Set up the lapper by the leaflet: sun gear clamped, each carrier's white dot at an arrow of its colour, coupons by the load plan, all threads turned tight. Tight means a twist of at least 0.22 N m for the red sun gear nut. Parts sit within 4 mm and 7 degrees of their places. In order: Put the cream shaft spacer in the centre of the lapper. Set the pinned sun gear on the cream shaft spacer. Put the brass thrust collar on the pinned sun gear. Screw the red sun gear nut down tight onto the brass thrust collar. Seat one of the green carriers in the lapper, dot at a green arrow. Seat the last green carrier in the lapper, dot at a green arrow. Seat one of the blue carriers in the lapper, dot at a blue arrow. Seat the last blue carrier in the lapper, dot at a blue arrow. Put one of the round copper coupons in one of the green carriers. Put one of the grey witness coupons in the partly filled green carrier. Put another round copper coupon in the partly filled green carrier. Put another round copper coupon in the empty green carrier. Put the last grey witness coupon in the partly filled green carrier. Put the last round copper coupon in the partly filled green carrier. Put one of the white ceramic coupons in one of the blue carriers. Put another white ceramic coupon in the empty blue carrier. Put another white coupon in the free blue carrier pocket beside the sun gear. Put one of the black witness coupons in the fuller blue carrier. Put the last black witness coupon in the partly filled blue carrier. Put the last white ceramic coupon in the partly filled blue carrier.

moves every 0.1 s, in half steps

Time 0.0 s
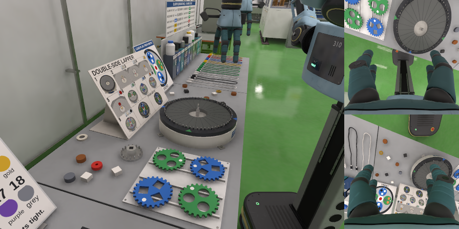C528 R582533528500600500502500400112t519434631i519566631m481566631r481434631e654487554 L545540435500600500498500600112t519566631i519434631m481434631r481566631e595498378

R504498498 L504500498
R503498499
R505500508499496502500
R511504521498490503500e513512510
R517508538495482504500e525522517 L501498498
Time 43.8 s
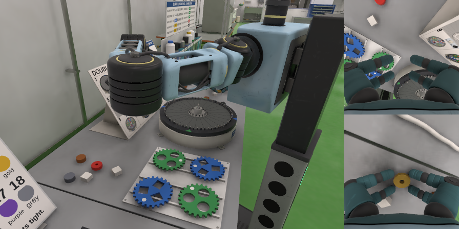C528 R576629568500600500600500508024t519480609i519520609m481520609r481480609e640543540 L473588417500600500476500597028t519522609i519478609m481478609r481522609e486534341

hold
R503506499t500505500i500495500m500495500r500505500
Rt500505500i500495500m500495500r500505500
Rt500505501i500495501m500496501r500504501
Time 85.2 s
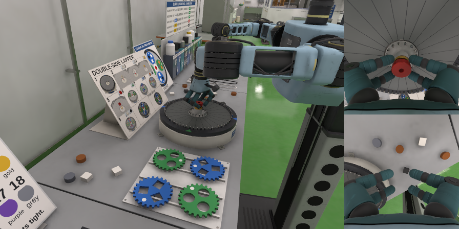C528 R559588530500600499583500555025t519479609i519521609m481521609r481479609e626535569 L532604463500600500430500429022t519519609i519481609m481481609r481519609e533534388

L501500498500400500500t500496500i500505500m500505500r500495500
L501500498500444500500t500495500i500505500m500505500r500495500
Li500505500m500500499r500495500
Lt500499500i500500501m500501499r500499500
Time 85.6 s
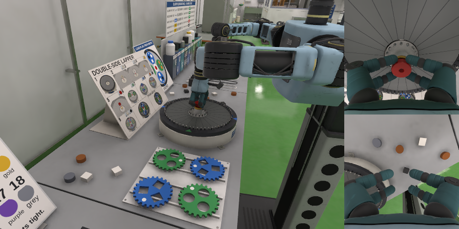C528 R559588530500600499583500555025t519479609i519521609m481521609r481479609e626535569 L532604463500600500466500406011t519514609i519486609m481485609r481514609e533534388

Lt500500499i500502498m500503498r500498498
Lt500499498i500504496m500507496r500496496
L501498498500524500500i500505496m500506497r500496497
L501498498500568500500t500498499r500495498
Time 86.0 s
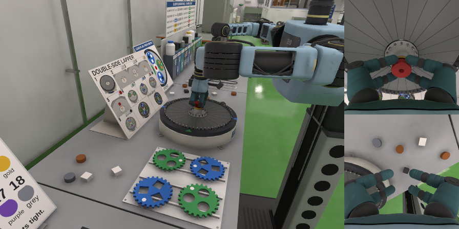C528 R559588530500600499583500555025t519479609i519521609m481521609r481479609e626535569 L532604463500600500464500407011t519514608i519487608m481486608r481514608e533534388

L502498497500610500500i500504498r500496498
L502498497500634500500t500498499m500504498
L502498497500642500500
L502498497500644500500
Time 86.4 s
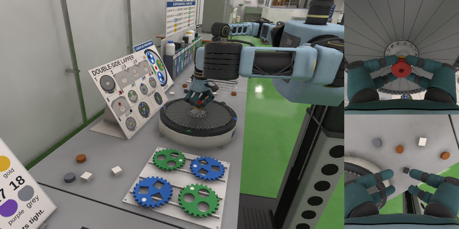C528 R559588530500600499583500555025t519479609i519521609m481521609r481479609e626535569 L532604463500600500420500440010t519513608i519487608m481487608r481513608e533534388

L502498497501644498500
L502498497501646498500
L502498497500646500500
L502498497502646501500
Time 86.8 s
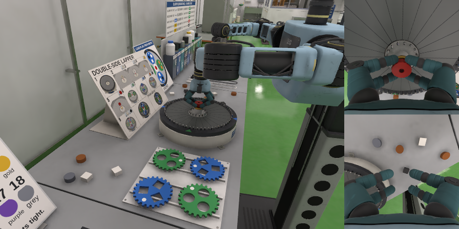C528 R559588530500600499583500555025t519479609i519521609m481521609r481479609e626535569 L532604463500600500404501528010t519513608i519487608m481487608r481513608e533535388

L502496497502646501500
L501496498500646500500
L501498498500646500500
L501498498500646500500
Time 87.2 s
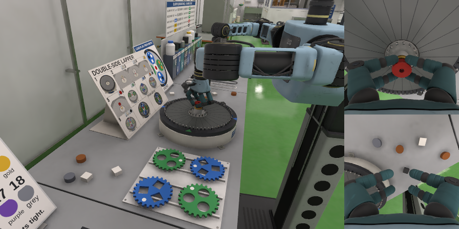C528 R559588530500600499583500555025t519479609i519521609m481521609r481479609e626535569 L532604463500600499455501589010t519513608i519487608m481487608r481513608e533535388

L502496497502644501500
L502496497502644501500
L502496497500646500500
L502496497500646500500
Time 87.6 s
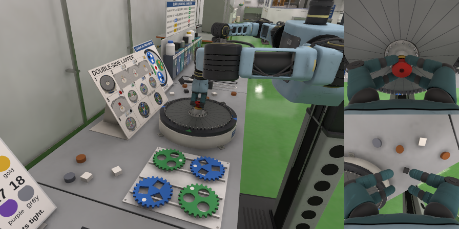C528 R559588530500600499583500555025t519479609i519521609m481521609r481479609e626535569 L532604463500600500534500594010t519513608i519487608m481487608r481513608e533535388

L502496497500646500500
L502496497501646498500
L502496497501646498500
L502496497500646500500e499494502
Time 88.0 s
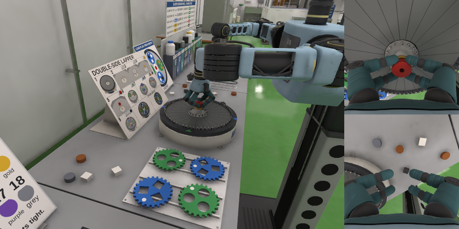C528 R559588530500600499583500555025t519479609i519521609m481521609r481479609e626535569 L532604463500600500592500538010t519513608i519487608m481487608r481513608e533535388

L502496497500646500500
L502496497500646500500
L502496497500646500500
L502496497500644500500
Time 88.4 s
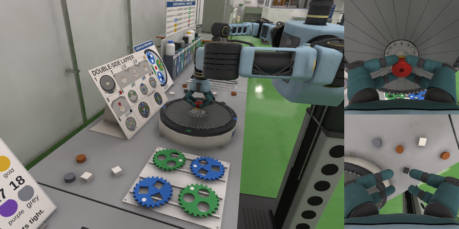C528 R559588530500600499583500555025t519479609i519521609m481521609r481479609e626535569 L532604463500600499591500458010t519513608i519487608m481487608r481513608e533534388

L502496497501644498500
L502496497501646498500
L502496497500622500500t500499499i500503498m500502498r500497498
L502498497502578501500t500504500i500497499m500497499r500503499
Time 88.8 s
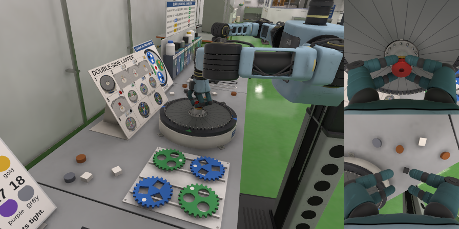C528 R559588530500600499583500555025t519479609i519521609m481521609r481479609e626535569 L532604463500600500534499406010t519513608i519487608m481487609r481513608e533535388

Lt500509501i500491500m500491500r500509500
Lt500510501i500489501m500489501r500511501
Lt500508501i500490501m500490501r500509501
Li500495501m500495501
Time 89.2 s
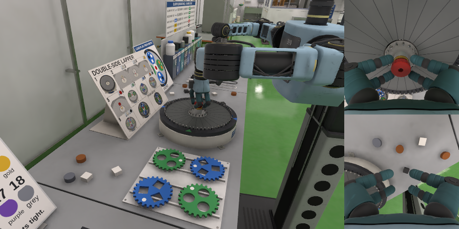C528 R559588530500600499583500555025t519479609i519521609m481521609r481479609e626535569 L532604463500600500518500402030t519523609i519477609m481477609r481522609e533535387

Li500498500m500498500
hold
L501498498500476500500
L501498498500432500500
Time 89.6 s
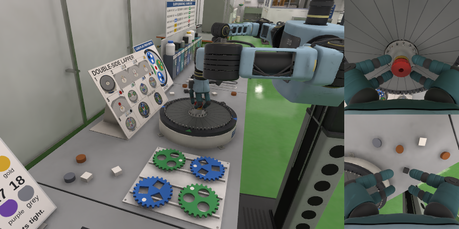C528 R559588530500600499583500555025t519479609i519521609m481521609r481479609e626535569 L532604463500600500519500402033t519525609i519475609m481475609r481525609e533535388

L501498498500392500500
L501500498500368500500e499496502
L501500498500358500500
L502498497500356500500
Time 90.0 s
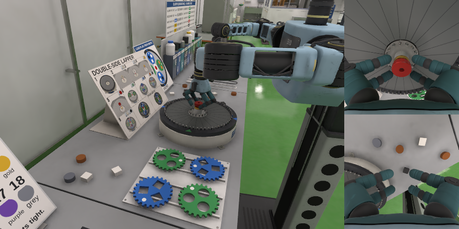C528 R559588530500600499583500555025t519479609i519521609m481521609r481479609e626535569 L532604463500600500570500428033t519525609i519475609m481475609r481525609e533534388

L502498497500354500500
L502498497500354500500
L501500498500354500500
L501500498502356501500
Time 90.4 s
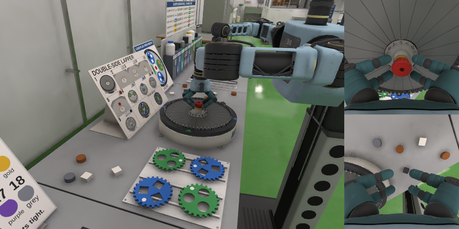C528 R559588530500600499583500555025t519479609i519521609m481521609r481479609e626535569 L532604463501600500599500513033t519525609i519475609m481475609r481525609e533535388

L501498498501356503500
L504498498499354502500e499496502
L504498498500354500500
L503500499500354500500
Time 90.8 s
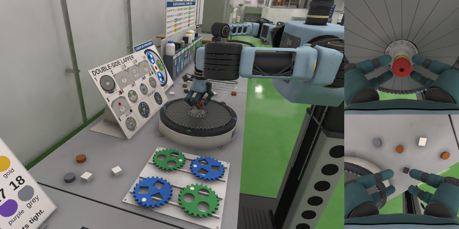C528 R559588530500600499583500555025t519479609i519521609m481521609r481479609e626535569 L532604463500600500558500581033t519525609i519475609m481475609r481525609e533534388

L501500498500356500500
L501500498500356500500
L502498497500354500500
L502498497500354500500e499498502
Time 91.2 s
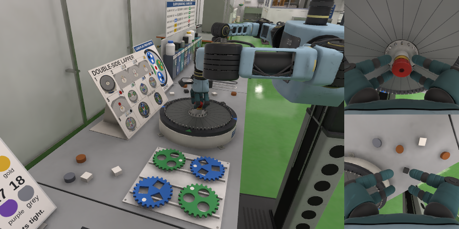C528 R559588530500600499583500555025t519479609i519521609m481521609r481479609e626535569 L532604463500600500480500598033t519525609i519475609m481475609r481525609e533535388

L502498497500354500500
L501498498500356500500
L501498498500356500500
L501500498500354500500
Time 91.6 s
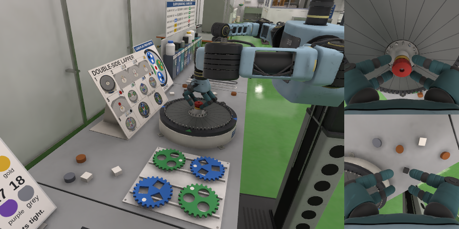C528 R559588530500600499583500555025t519479609i519521609m481521609r481479609e626535569 L532604463500600500415500552033t519525609i519475609m481475609r481525609e533534388

L501500498500354500500
L501500498500354500500e498498503
L501498498500354500500t500495500i500505500m500505500r500495500
L502498497500356500500
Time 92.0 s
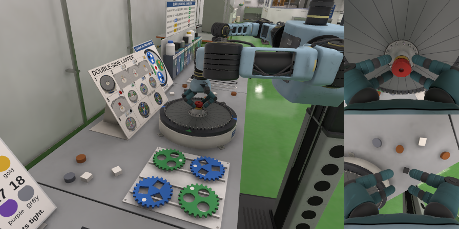C528 R559588530500600499583500555025t519479609i519521609m481521609r481479609e626535569 L532604463500600500404500473032t519524609i519476609m481476609r481524609e533534388

L502498497500356500500t500495500i500505500m500505500r500495500
L502500497500356500500t500495500i500505500m500505500r500495500
L501500498500378500500t500495500i500505500m500505500r500495500
L501500498500422500500t500495500i500505500m500505500r500495500
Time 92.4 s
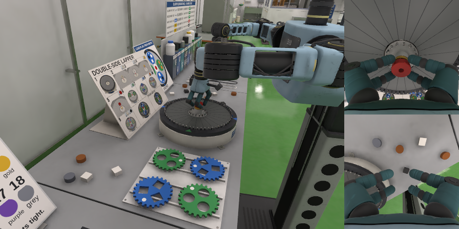C528 R559588530500600499583500555025t519479609i519521609m481521609r481479609e626535569 L532604463500600500452500412019t519517609i519482609m481482609r481518609e533535388

Lt500495500i500505500m500505500r500495500
Lt500497500i500505500m500500499r500495500
Lt500499500i500501500m500501500r500499500
Lt500499498i500502498m500503498r500498498
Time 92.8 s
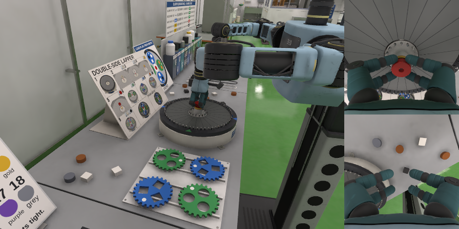C528 R559588530500600499583500555025t519479609i519521609m481521609r481479609e626535569 L532604463500600500467500406012t519514610i519486610m481484609r481514609e533535388

L501498498500508500500t500497497i500505496m500506496r500496496
L501498498500544500500t500495496i500508494m500509494r500493495
L501498498500584500500
L502498497500616500500e499494502
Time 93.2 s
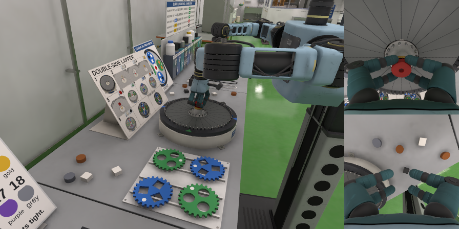C528 R559588530500600499583500555025t519479609i519521609m481521609r481479609e626535569 L532604463500600500449500414009t519513608i519487608m481487608r481512608e533535388

L502496497500630500500
L502496497500636500500
L502496497500638500500
L502496497500638500500
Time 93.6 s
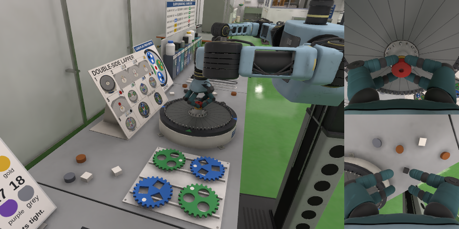C528 R559588530500600499583500555025t519479609i519521609m481521609r481479609e626535569 L532604463500600500404500472009t519512608i519487608m481487608r481512608e533534388

L502496497500638500500
L502496497500638500500
L502496497500638500500
L502496497500638500500
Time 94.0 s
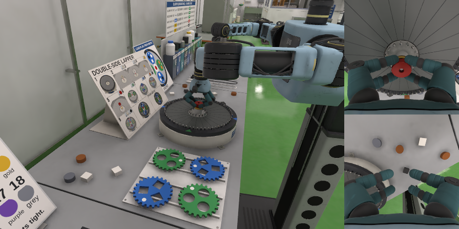C528 R559588530500600499583500555025t519479609i519521609m481521609r481479609e626535569 L532604463500600500412500547009t519512608i519488608m481487608r481512608e533534388

L502496497500636500500
L502496497500636500500
L502496497500638500500
L502496497503638499500
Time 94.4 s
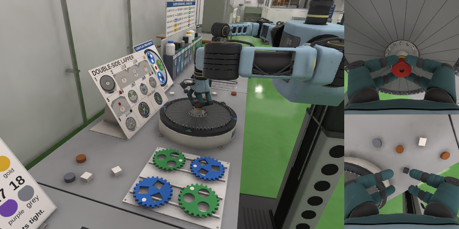C528 R559588530500600499583500555025t519479609i519521609m481521609r481479609e626535569 L532604463500600499470501595009t519512608i519488608m481487608r481512608e533535388

L502496497503634499500
L502496497500612500500
L502496497500590500500
L502496497500572500500
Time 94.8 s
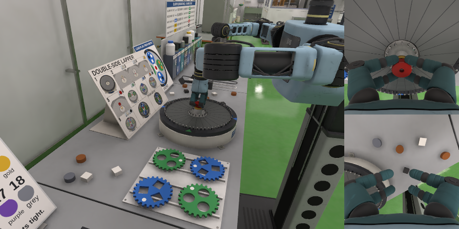C528 R559588530500600499583500555025t519479609i519521609m481521609r481479609e626535569 L532604463500600499535501594009t519512608i519488608m481487608r481513608e533535388

L502496497500562500500
L502496497502560501500
L502496497502558501500
L502496497500558500500
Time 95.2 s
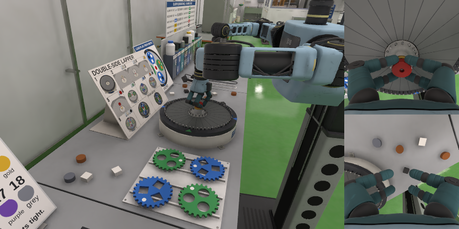C528 R559588530500600499583500555025t519479609i519521609m481521609r481479609e626535569 L532604463500600500565500576009t519512608i519488608m481487608r481513608e533535388

L502496497500558500500
L502496497500560500500
L502496497500558500500
L502496497500548500500
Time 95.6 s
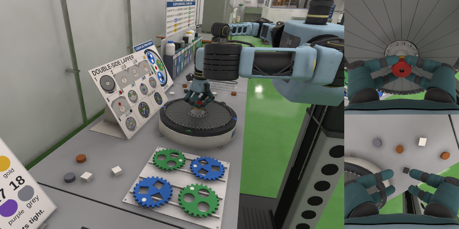C528 R559588530500600499583500555025t519479609i519521609m481521609r481479609e626535569 L532604463500600499586500551008t519512608i519488608m481487608r481513608e533535388

L502496497500536500500
L502496497501526498500
L502496497501522498500
L502496497502520501500
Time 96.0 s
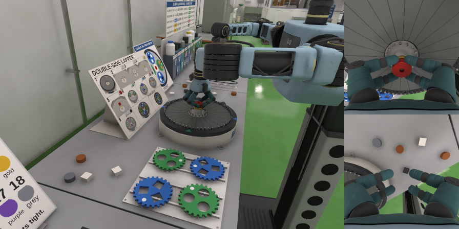C528 R559588530500600499583500555025t519479609i519521609m481521609r481479609e626535569 L532604463500600499594500535008t519512608i519487608m481488608r481514608e533535388

L502496497502520501500
L502496497502520501500
L502496497500520500500
L502496497500522500500
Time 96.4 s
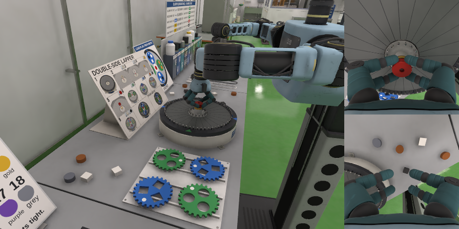C528 R559588530500600499583500555025t519479609i519521609m481521609r481479609e626535569 L532604463500600500597500525008t519512607i519487608m481489607r481514608e533535388

L502496497500522500500
L502496497500520500500
L502496497500522500500m500504498
L502496497500532500500
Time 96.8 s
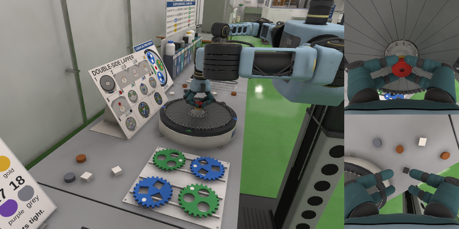C528 R559588530500600499583500555025t519479609i519521609m481521609r481479609e626535569 L532604463500600499599500514008t519511607i519487608m481489607r481513608e533535388

L502496497500544500500
L502496497502542501500t500496499i500507496m500505497r500493496
L502496497502534501500
L502498497502526501500
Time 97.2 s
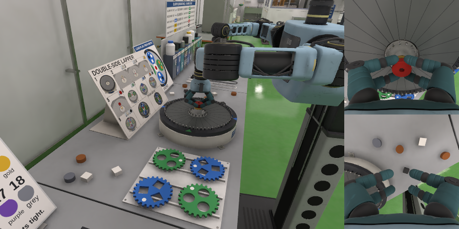C528 R559588530500600499583500555025t519479609i519521609m481521609r481479609e626535569 L532604463500600500600500493007t519511608i519488608m481490607r481512608e533535388

L502498497500522500500
L502498497500522500500
L501498498500496500500
hold
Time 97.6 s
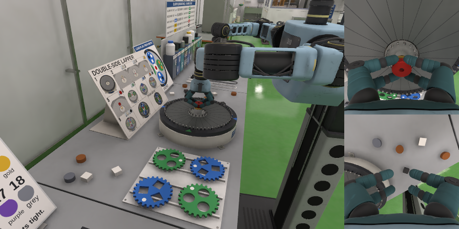C528 R559588530500600499583500555025t519479609i519521609m481521609r481479609e626535569 L532604463500600500599500484007t519510608i519488608m481490607r481512608e533535388

hold
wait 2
Lt500497498
Lt500501499i500502498m500501498r500498498
Lt500507500i500495500m500494500r500505500
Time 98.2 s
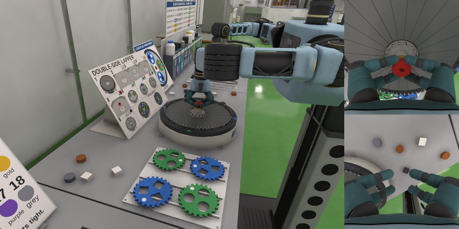C528 R559588530500600499583500555025t519479609i519521609m481521609r481479609e626535569 L532604463500600500599500489007t519511608i519488608m481489608r481512608e533535388

Lt500510501i500491501m500490501r500509501
Lt500510502i500491501m500489502r500509501
Lt500507501i500492501m500491501r500508501
L502500497t500502501i500497501m500496501r500504501
